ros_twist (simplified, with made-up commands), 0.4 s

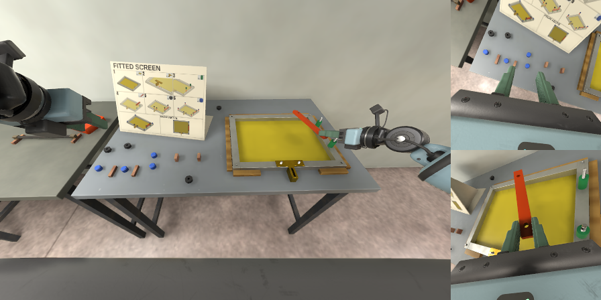R 602 -383 129, 72 47 -52, 38 -88 -26, 22. L 444 318 293, 58 10 -81, 16 -99 -1, 40. Base. Head 0 48. Camera 165 0 516, 67 0 -74, 0 -100 0

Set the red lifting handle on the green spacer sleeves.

right_twist: {linear: {x: 0.028, y: -0.064, z: 0.001}, angular: {x: -0.39, y: 0.03, z: -0.52}}
right_gripper: {position: 0.000}
left_twist: {linear: {x: 0.000, y: 0.000, z: 0.000}, angular: {x: 0.00, y: 0.00, z: 0.00}}
left_gripper: {position: 0.040}
cmd_vel: {linear: {x: 0.000, y: 0.000}, angular: {z: 0.000}}
head: {pan: 0.00, tilt: 0.00}
